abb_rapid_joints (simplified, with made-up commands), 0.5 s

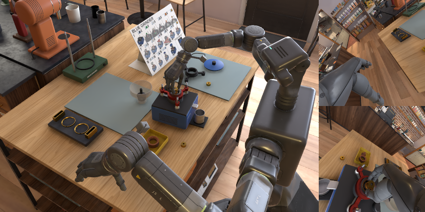R joints 98 57 -95 94 117 -59 -40, 490 -213 179, 0 1 -100, 32 95 1, 28, tips 15 25 124, 23 68 125, 6 69 125, -10 40 66, -21 39 59. L joints 11 109 19 94 106 -78 9, 398 487 408, 0 0 -100, -100 0 0, 96, tips 15 12 123, 21 -106 124, 4 -106 125, -13 -107 122, -28 -104 102. Torso joints 296. Base. Camera 27 858 1142, 34 -65 -68, -90 -44 -2
T_ROB_R: MoveAbsJ [98.2,56.6,-95.2,94.0,116.6,-59.5,-40.5], v10, fine, tool0;
T_ROB_R: g_MoveTo 28.3;
T_ROB_R: Set_thumb [14.7,25.3,124.1];
T_ROB_R: Set_index [23.4,68.3,125.1];
T_ROB_R: Set_middle [6.5,68.9,124.6];
T_ROB_R: Set_ring [-9.9,39.9,66.1];
T_ROB_R: Set_little [-21.4,38.7,59.4];
T_ROB_L: MoveAbsJ [10.7,108.9,18.8,93.5,106.1,-78.4,9.5], v10, fine, tool0;
T_ROB_L: g_MoveTo 96.0;
T_ROB_L: Set_thumb [15.0,12.0,123.1];
T_ROB_L: Set_index [21.1,-105.6,124.2];
T_ROB_L: Set_middle [4.0,-106.2,125.3];
T_ROB_L: Set_ring [-12.6,-106.9,121.5];
T_ROB_L: Set_little [-28.2,-104.4,102.2];
Set_torso [296.4];
Set_base [0.0,0.0,0.0];

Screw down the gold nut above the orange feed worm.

T_ROB_R: MoveAbsJ [98.7,57.1,-95.8,95.1,115.0,-58.3,-37.4], v10, fine, tool0;
T_ROB_R: g_MoveTo 5.1;
T_ROB_R: Set_thumb [15.7,36.1,122.2];
T_ROB_R: Set_index [23.5,62.7,124.3];
T_ROB_R: Set_middle [6.5,63.4,123.9];
T_ROB_R: Set_ring [-9.9,40.9,64.1];
T_ROB_R: Set_little [-21.4,39.7,58.4];
